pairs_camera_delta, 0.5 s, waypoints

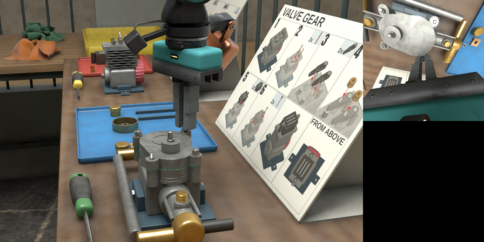R 7 -1 736, -1 94 35, -66 -26 71, 9. Camera 373, 0 -94 -35

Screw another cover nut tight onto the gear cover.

position x=+0 y=+1 z=+0 rotation rx=-0.5 ry=+68.6 rz=+25.1 grip=-9
